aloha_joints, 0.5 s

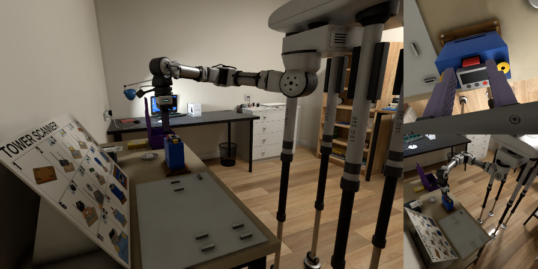R joints 71 95 -84 101 -84 95 -147, 714 -175 996, 0 0 -100, -4 -100 0, 37. Torso joints 667. Base. Camera 862 607 1160, -34 -91 -24, -93 36 -3
[1.242, 1.657, -1.459, 1.766, -1.460, 1.666, -2.565, 0.33, 0.667, 0.000, 0.000, 0.000]

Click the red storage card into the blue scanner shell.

[1.236, 1.697, -1.414, 1.746, -1.414, 1.706, -2.570, 0.33, 0.667, 0.000, 0.000, 0.000]
